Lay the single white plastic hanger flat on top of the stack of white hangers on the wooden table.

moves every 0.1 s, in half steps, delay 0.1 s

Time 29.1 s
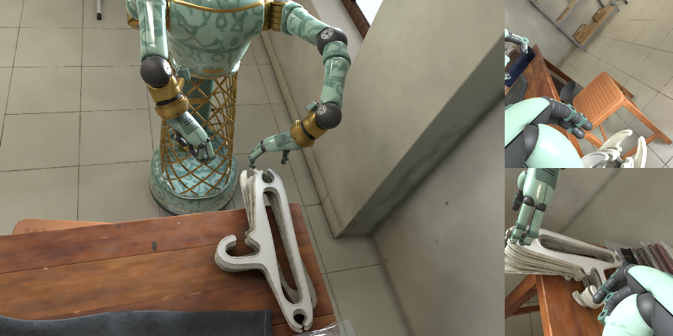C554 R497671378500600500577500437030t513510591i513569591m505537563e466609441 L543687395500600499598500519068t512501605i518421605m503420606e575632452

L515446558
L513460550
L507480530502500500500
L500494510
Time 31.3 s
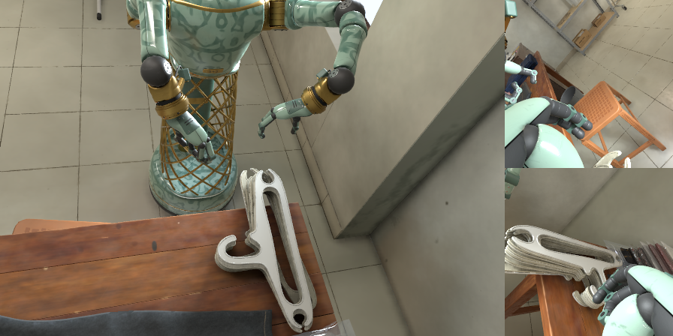C554 R497671378500600500577500437030t513510591i513569591m505537563e466609441 L547676406500600500598500519068t512501605i518421605m503420606e581625461

hold
hold
hold
hold
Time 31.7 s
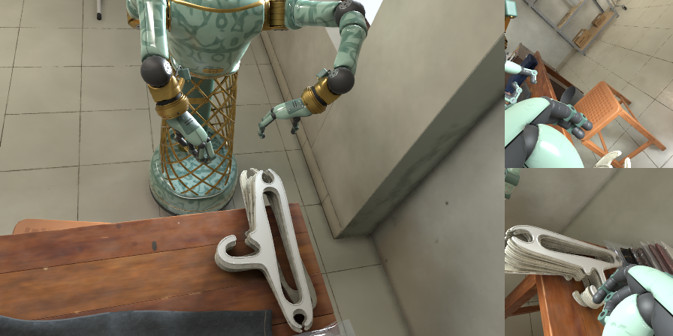C554 R497671378500600500577500437030t513510591i513569591m505537563e466609441 L547676406500600500598500519068t512501605i518421605m503420606e581625461

done
